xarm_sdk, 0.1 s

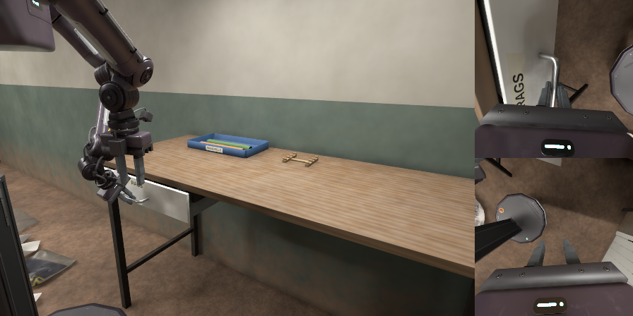R 315 -162 951, 3 5 -100, 86 -52 0, 36. L 272 182 748, 49 39 -78, -60 -49 -63, 12. Base. Camera 374 -869 1202, 28 92 -28, 96 -29 0
right.set_servo_cartesian([314.5, -161.8, 951.2, 179.9, -3.2, 58.9])
right.set_gripper_position(277)
left.set_servo_cartesian([271.8, 182.3, 748.2, -141.2, -0.2, -51.0])
left.set_gripper_position(91)
base.move(0.0, 0.0, 0.0)

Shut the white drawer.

right.set_servo_cartesian([315.1, -161.3, 951.0, 179.9, -3.1, 58.9])
left.set_servo_cartesian([282.8, 190.3, 748.7, -140.0, -0.1, -51.3])
left.set_gripper_position(1)
